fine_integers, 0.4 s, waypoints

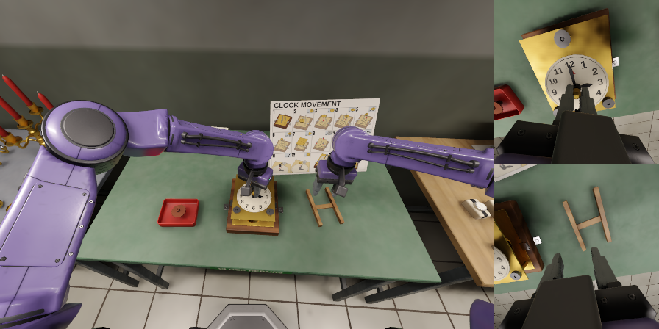R 479 -248 146, 0 0 -100, -7 -100 0, 50. L 492 -24 121, 0 0 -100, -48 -88 0, 14. Base. Head 0 50. Camera 128 0 696, 64 0 -77, 0 -100 0
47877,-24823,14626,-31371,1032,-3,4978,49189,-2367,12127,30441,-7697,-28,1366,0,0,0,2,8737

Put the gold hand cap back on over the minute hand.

47792,-24801,14661,-31369,1031,-2,4978,49109,-2390,12411,30443,-7698,-39,4966,-8,-2,2,-2,8734
